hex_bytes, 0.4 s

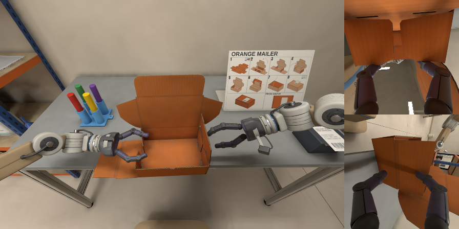R 148 399 275, -86 52 2, -52 -86 1, 65, tips 0 -42 146, 0 40 146. L -103 432 276, 99 11 3, -3 -4 100, 65, tips 0 41 146, 0 -41 147. Base. Head 0 45. Camera 1298, 0 71 71, 100 0 0

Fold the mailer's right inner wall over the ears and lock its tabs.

7D38AB960BB285B78E77280080080080080F80C800800800800800800722800800800800800800800800800800800
